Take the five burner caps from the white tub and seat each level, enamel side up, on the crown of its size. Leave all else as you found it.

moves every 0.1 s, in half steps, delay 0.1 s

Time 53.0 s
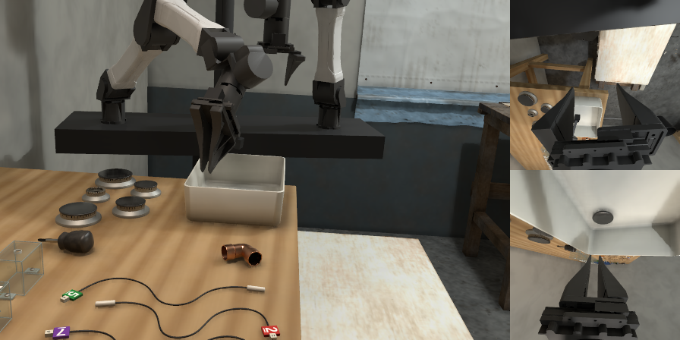C516 R481573494467563430591501458013 L512540584500600500599500510075

R501556502512502495500
R498540499509502498500
hold
hold
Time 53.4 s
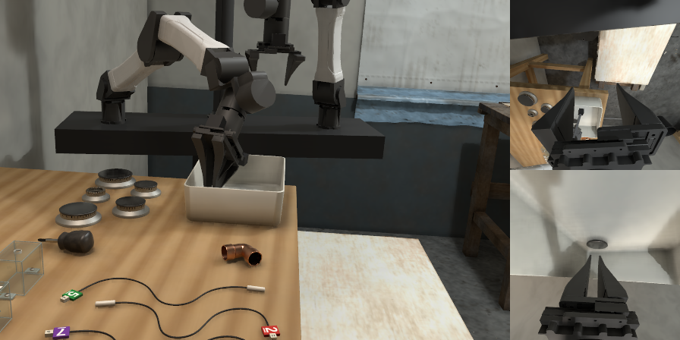C516 R482582494468569435591502458013 L512540584500600500599500510075

hold
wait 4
R497510497501500498500
R496512493
R495518496
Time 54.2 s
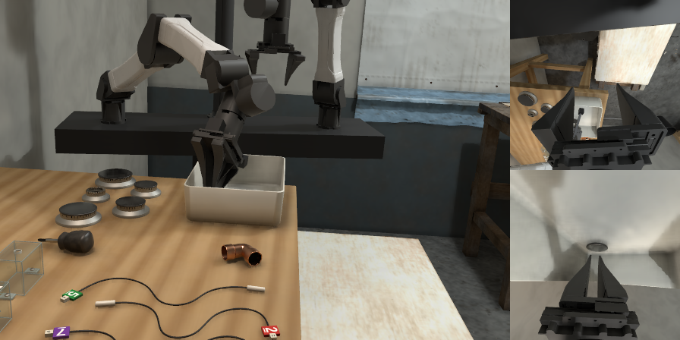C516 R482583494469569435591501458013 L512540584500600500599500510075

R496518499
R499520502502498501500
R499520504504498501500
R493530511510500503500
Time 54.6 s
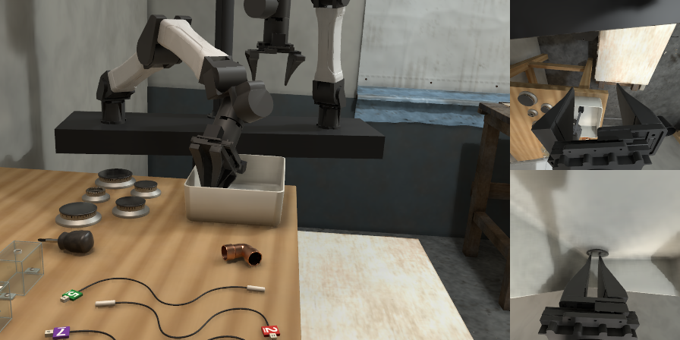C516 R482585494469569435591501458013 L512540584500600500599500510075

R495544519514496504500
R508542525515488500500
R524540527517478498500
R533540532519468499500
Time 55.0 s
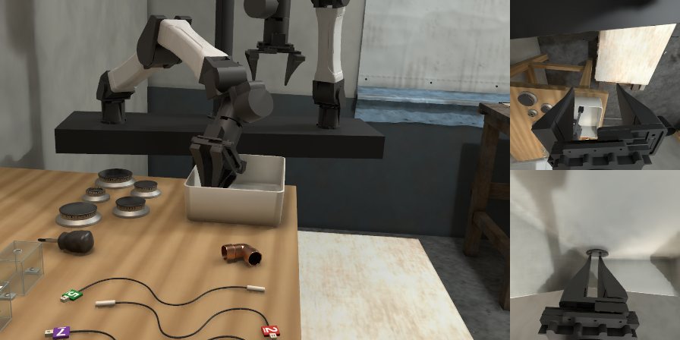C516 R483585494470569434592501460013 L512540584500600500599500510075

R539540533521462499500
R540540538521460499500
R540540538521462499500
R534540536520468501500
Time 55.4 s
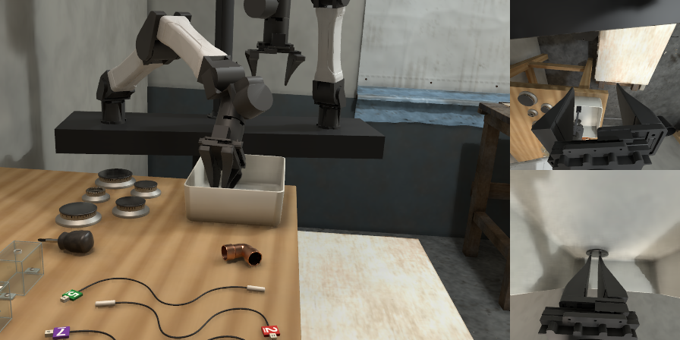C516 R488585495484572433598501478013 L512540584500600500599500510075

R524540533518474501500
R515538529
hold
R507538529
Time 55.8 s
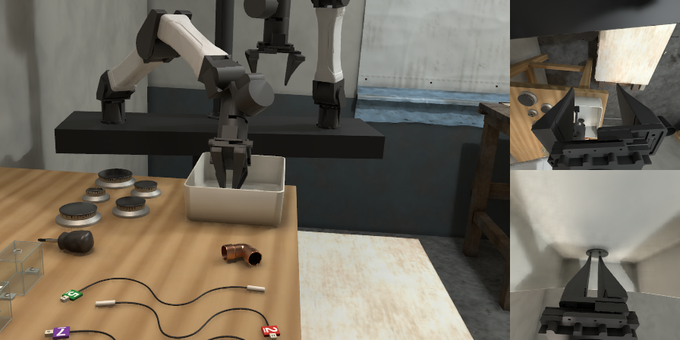C516 R492586496494574434600501492013 L512540584500600500599500510075

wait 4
R508508515506494502500
R510482501500496500540
R509482498502490499500
R508490500504482499500
R510494503506478500500
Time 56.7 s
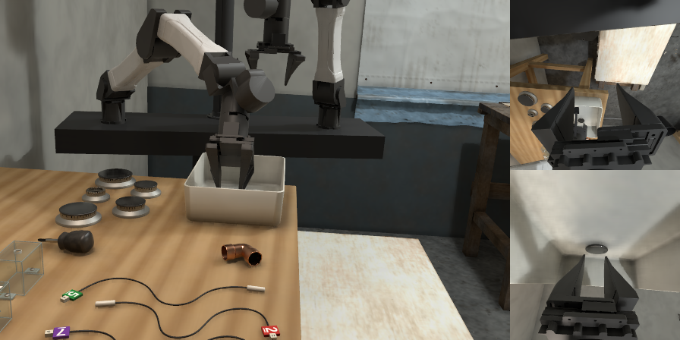C516 R493584495495575434600502495053 L512540584500600500599500510075

R507488498504480501500
R502488494502486501500
R497496495502494501500
R496510499
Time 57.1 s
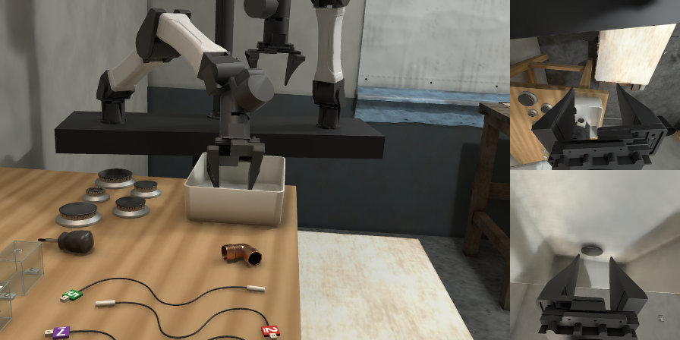C516 R494585496502577436600503506053 L512540584500600500599500510075

R496520501502500501500
R494526500
R498520501
R499510502500498500500
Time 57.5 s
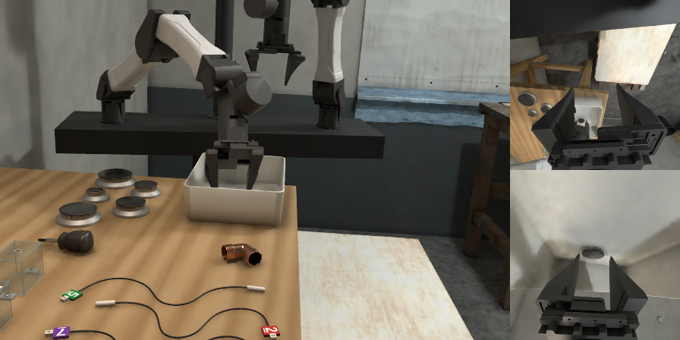C516 R493586496502577437600503506053 L512540584500600500599500510075

R496504501498500499500
R495504503500500500500
hold
hold
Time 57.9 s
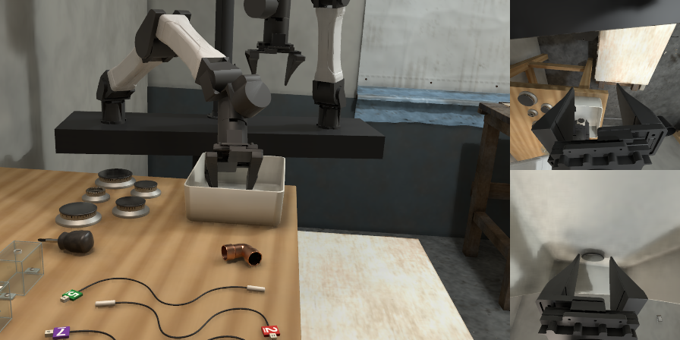C516 R493587496502577436600502507053 L512540584500600500599500510075

R499498502500500500478
hold
hold
hold
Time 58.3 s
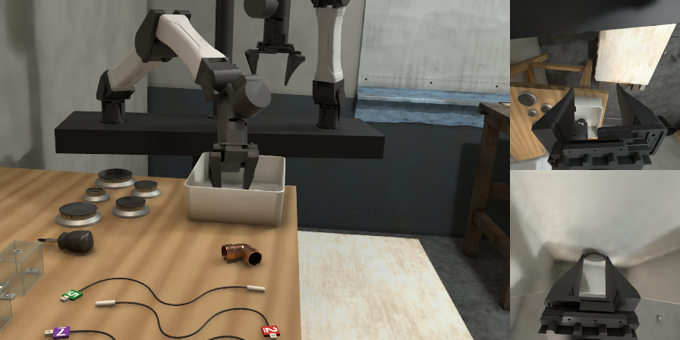C516 R493587496502577436600503507039 L512540584500600500599500510075

hold
hold
R499498502502500501490
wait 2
R502498499499500498500
hold
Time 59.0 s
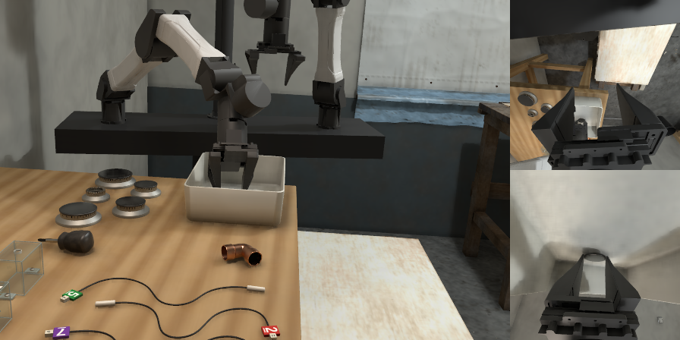C516 R493587496502577436600503506039 L512540584500600500599500510075

hold
hold
R500472500498500499500
R498442501496500499500
R488406499492500498500
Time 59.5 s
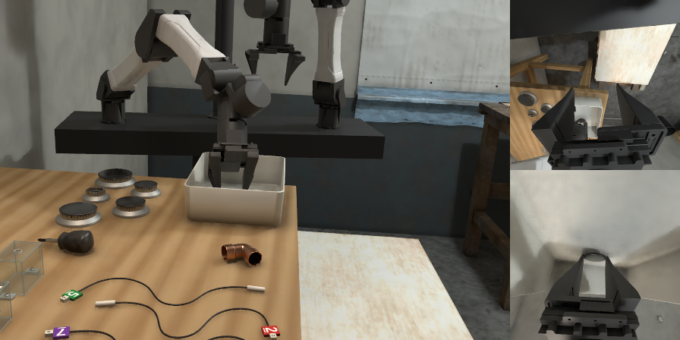C516 R493586496502577436600503507039 L512540584500600500599500510075

R480384497490500497500
R458394501490498497500
R426424505
R395464513498498499500
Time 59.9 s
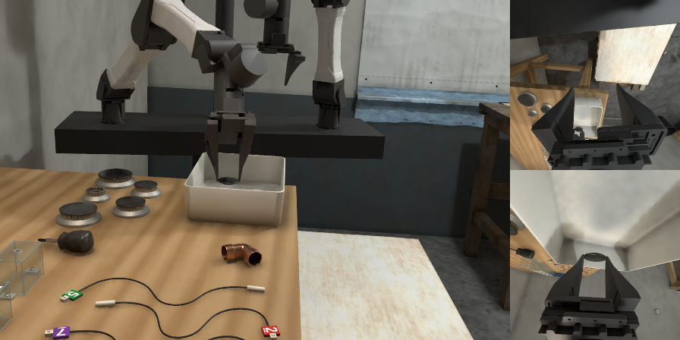C516 R488569497503574433600502507039 L512540584500600500599500510075

R386490517502496501500
R382506522
R386508523504496501500
R388506523502496501500
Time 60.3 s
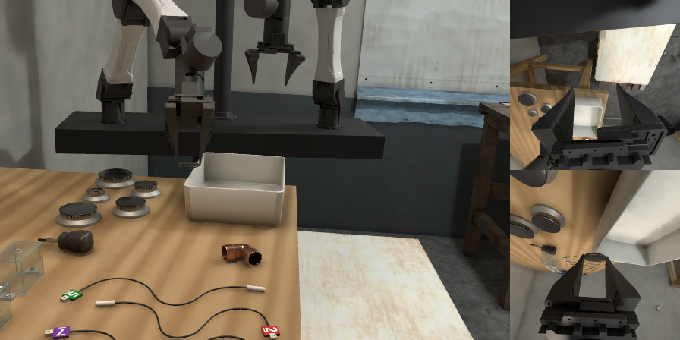C516 R466569500503575434600503509039 L512540584500600500599500510075

R389502520500496500500
R390502518501496498500
R390504518502496499500
R390512516502496501500
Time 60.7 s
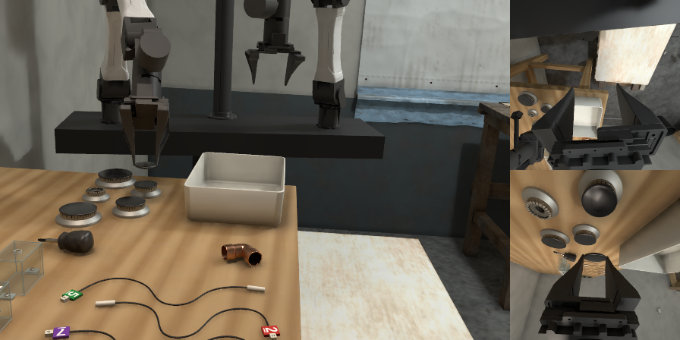C516 R448571504504577436599503511039 L512540584500600500599500510075

R397522513502496501500
R423532510500496500500
R446540508
R468536504498498499500
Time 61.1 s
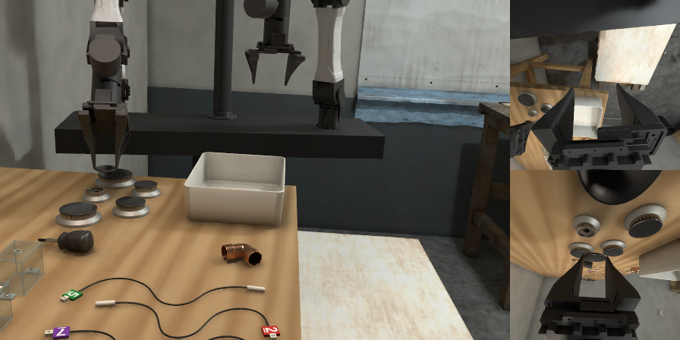C516 R428577508505578438599504513039 L512540584500600500599500510075

R488528499
R497516495
hold
hold
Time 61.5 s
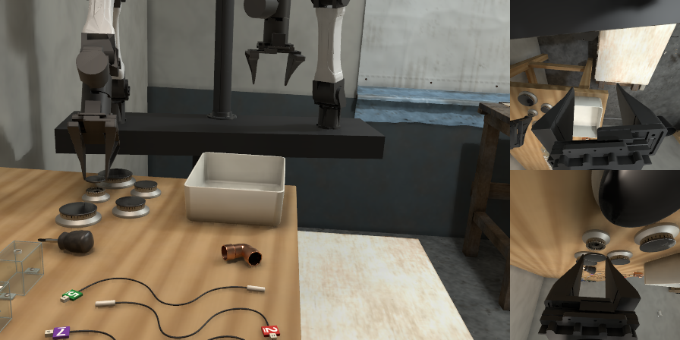C516 R425581508506578438599504514039 L512540584500600500599500510075

R500504500
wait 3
R498512499496494501500
R496518499493488504500
R498522501491490504500
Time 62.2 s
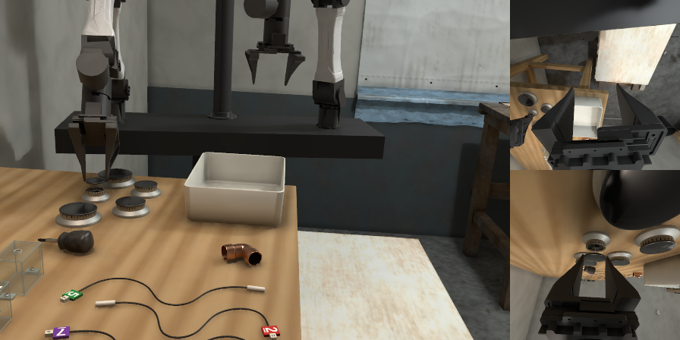C516 R425583508507577436598505517039 L512540584500600500599500510075

R498520499489496501500
R498516499
R499512498496498499500
R498514501
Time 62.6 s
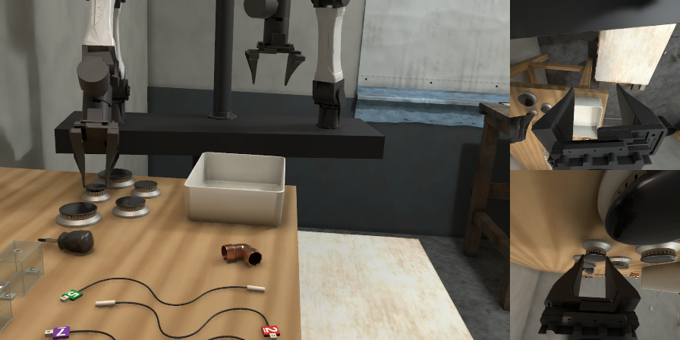C516 R425585508508574433598506518039 L512540584500600500599500510075

R501516504
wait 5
R498514508
hold
hold
hold
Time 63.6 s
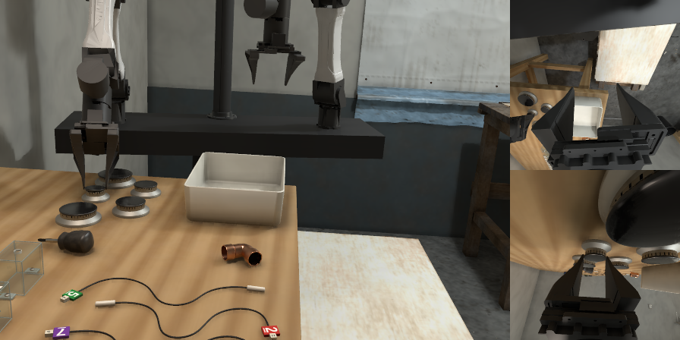C516 R425585508509573432598506519039 L512540584500600500599500510075

R500514508
R499514510
R497514510
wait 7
R500492506
R501474502
R501472498504498501500
hold
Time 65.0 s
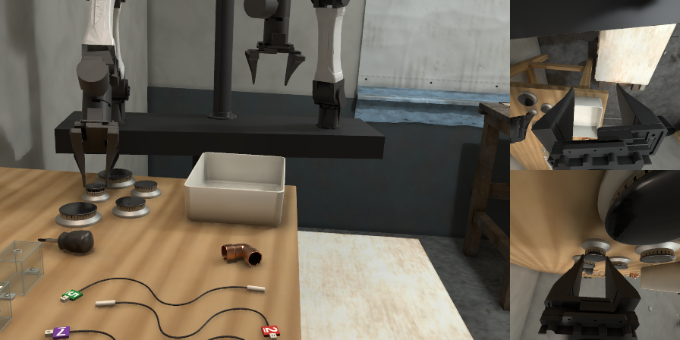C516 R425584509508575435598506519039 L512540584500600500599500510075

R504494495498496499500
R503506497498498499500
R502510499498498499500
R501512498
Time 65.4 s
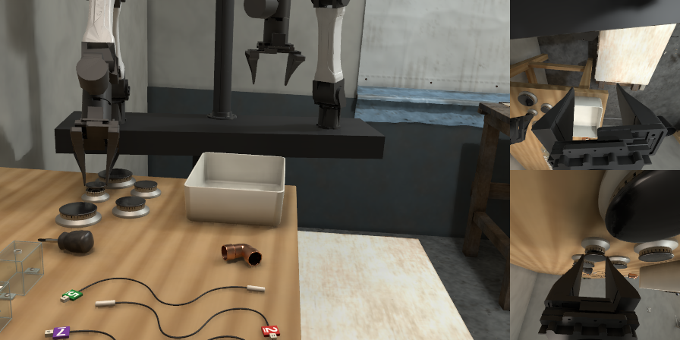C516 R425584509509575435598506520039 L512540584500600500599500510075

R502512501
R500512500
R499512502
R497514503
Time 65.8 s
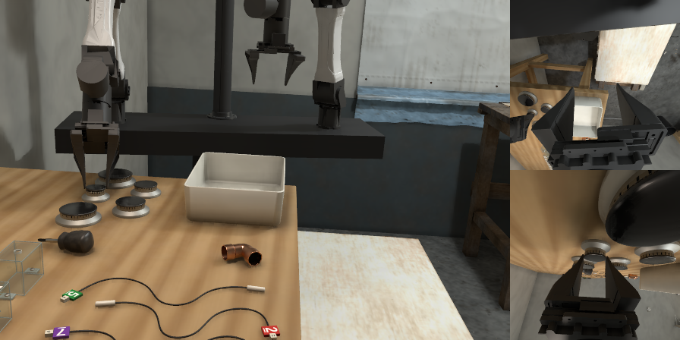C516 R425586509509575434598506520039 L512540584500600500599500510075

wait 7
R500514508
hold
R498514508504498501500
hold
hold
hold
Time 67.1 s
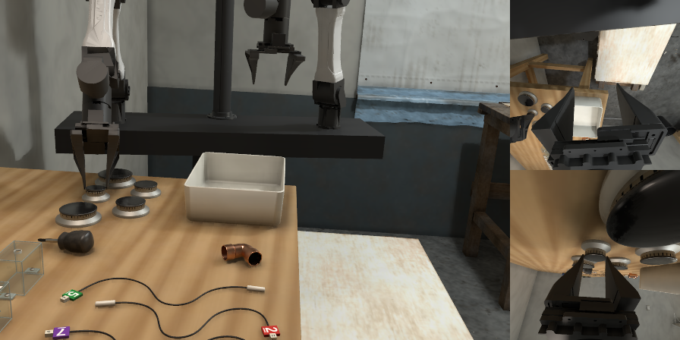C516 R425586508509574433598506520039 L512540584500600500599500510075

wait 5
R501492504
R501472498
R499470496502500499500
R504476493
R505494495
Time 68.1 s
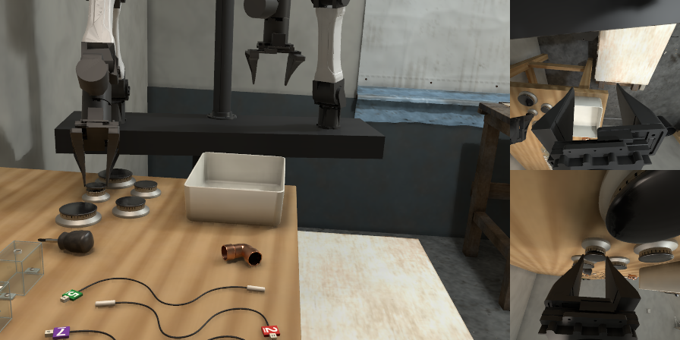C516 R425584509509576436598506521039 L512540584500600500599500510075

R502506499498500499500
R499510498
R499512498
R500514500
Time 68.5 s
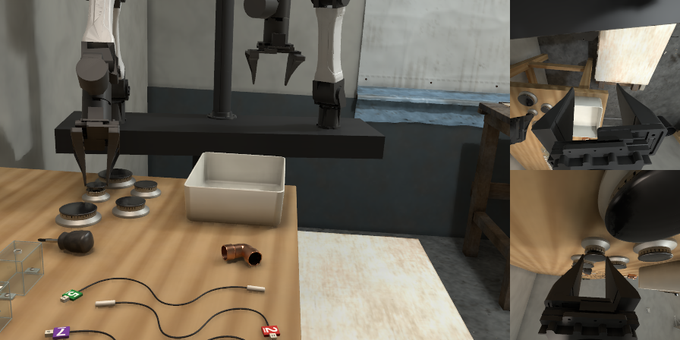C516 R425584509509576435598506521039 L512540584500600500599500510075

R501514502
R501514502
R499512502
hold
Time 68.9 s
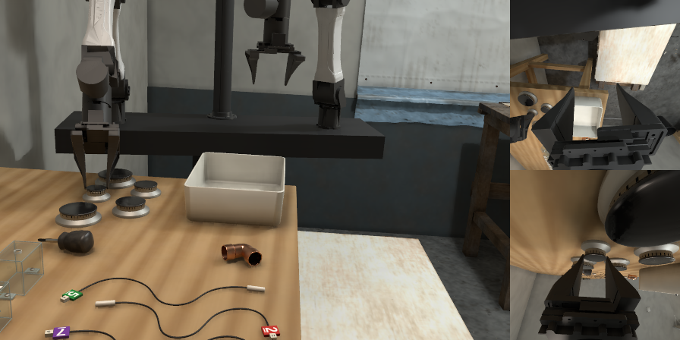C516 R426586509510575435598506521039 L512540584500600500599500510075

hold
hold
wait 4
R498514508504502499511
hold
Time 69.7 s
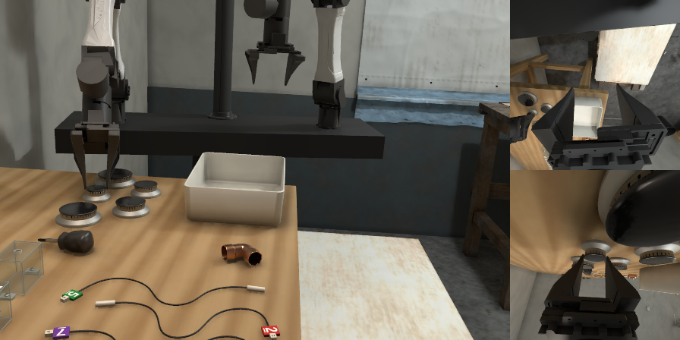C516 R426586508510575434598506521041 L512540584500600500599500510075

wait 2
R501502504502500501500
R501484498498500499500
R497460503501500498500
R497432520505500497500
R492414545511500499525
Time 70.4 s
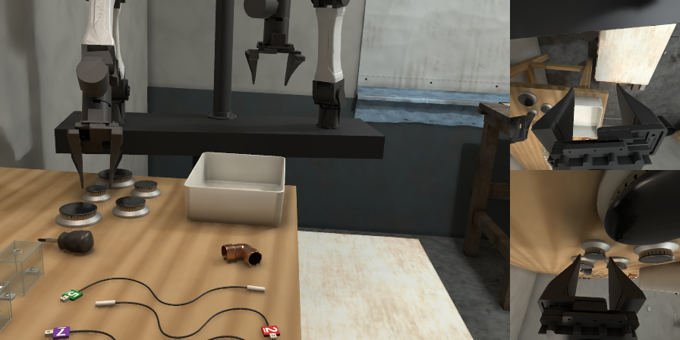C516 R425584509510575435598505520050 L512540584500600500599500510075

R484412572516500502500
R481422592524500504500
R479428600526500505500
R478436598525500507500
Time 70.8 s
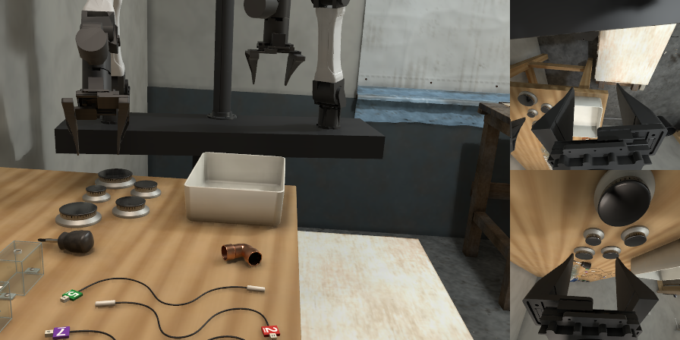C516 R423569521509582443598504521075 L512540584500600500599500510075

R480440590523500506500
R481450571517502505500
R484462552512502503500
R491476533508500502500
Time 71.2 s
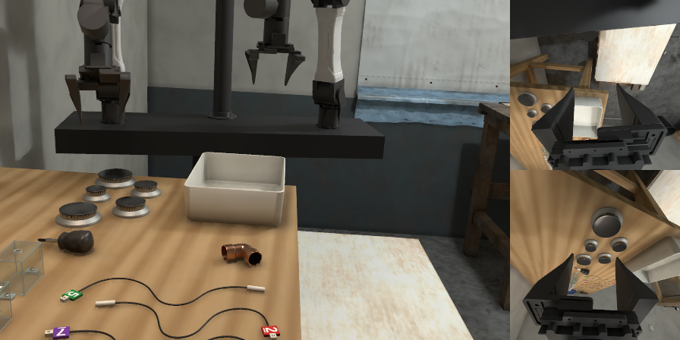C516 R420558539506590457598504521075 L512540584500600500599500510075

R496486515
hold
hold
hold
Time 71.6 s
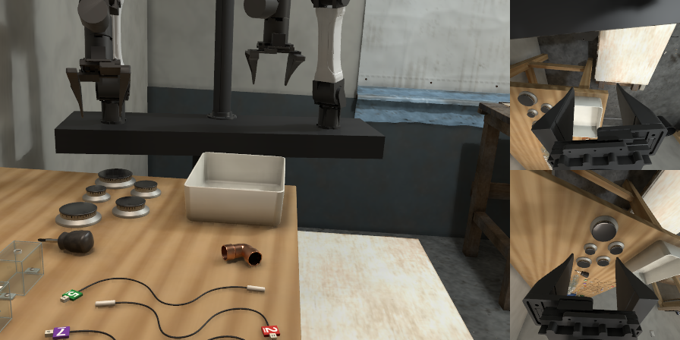C516 R420556542506591460598504522075 L512540584500600500599500510075

hold
hold
hold
hold
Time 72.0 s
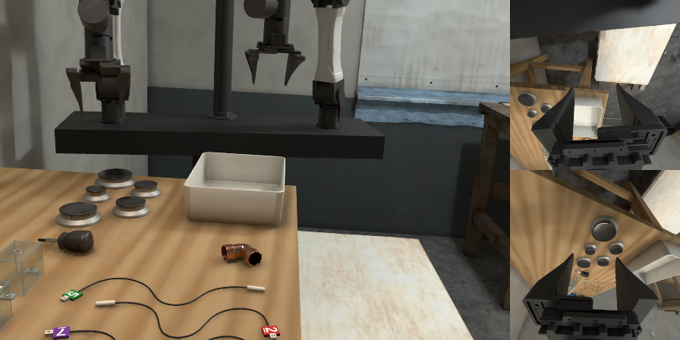C516 R419557542506591460598504522075 L512540584500600500599500510075

hold
hold
hold
hold
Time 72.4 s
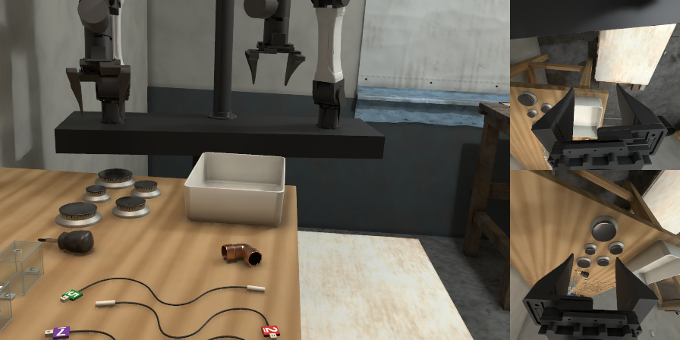C516 R419557542506591460598504522075 L512540584500600500599500510075

done
